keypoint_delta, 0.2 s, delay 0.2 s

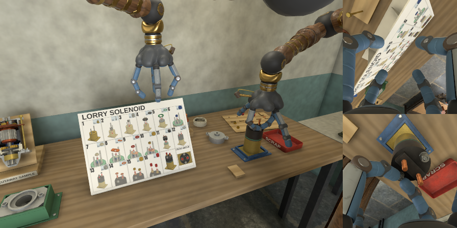R 368 430 726, 0 100 1, 94 -1 35, 7, tips 0 -13 162, 140 0 163, 0 14 162, -140 0 162. L -64 250 713, 0 100 0, 99 0 16, 83, tips 0 51 179, 52 0 179, 0 -51 178, -52 0 179. Base. Camera 569, -1 43 90, 100 3 0

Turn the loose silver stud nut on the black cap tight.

R516501497473496517462502492t500500500i499500500m500499499r501500500 L501499500504501500496501499i499500500m500500500r500500500 B500500500
